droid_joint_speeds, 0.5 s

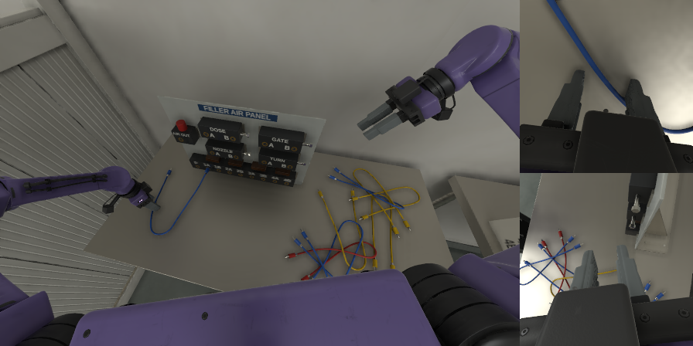R joints 141 82 60 101 101 113 80, 431 -318 383, 0 65 -76, 100 -1 -1, 25. L joints 121 51 15 94 -49 -43 -27, 487 398 13, 6 -8 -99, -80 -60 0, 50. Torso joints 824. Base. Head -7 55. Camera 122 -9 679, 57 -7 -82, -12 -99 0

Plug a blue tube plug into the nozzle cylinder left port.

[0.00, 0.00, 0.00, 0.00, 0.00, 0.00, 0.00, 0.73, 0.39, 0.04, -0.13, 0.15, 0.09, -0.23, 0.07, 0.47, 0.000, 0.000, 0.000, 0.000, 0.00, 0.00]
